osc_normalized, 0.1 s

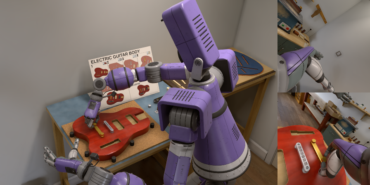R 548 54 66, -1 0 -100, -10 99 0, 11, tips 17 28 106, 18 65 108, 6 43 74, -10 40 66. L 431 432 309, 72 -70 0, -69 -71 12, 96, tips 15 12 123, 21 -106 124, 4 -106 125, -13 -107 122. Base. Camera -185 1080 1181, 35 -74 -58, -89 -46 5

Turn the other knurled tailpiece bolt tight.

[0.000, 0.000, 0.000, 0.000, 0.000, 0.000, 0.76, 0.000, 0.000, 0.000, 0.000, 0.000, 0.000, 0.000, 0.000, 0.000, 0.000, 0.000, 0.000, 0.000, 0.000, 0.000, 0.000, 0.000, 0.000, -1.00, 0.000, 0.000, 0.000, 0.000, 0.000, 0.000, 0.000, 0.000, 0.000, 0.000, 0.000, 0.000, 0.000, 0.000, 0.000]
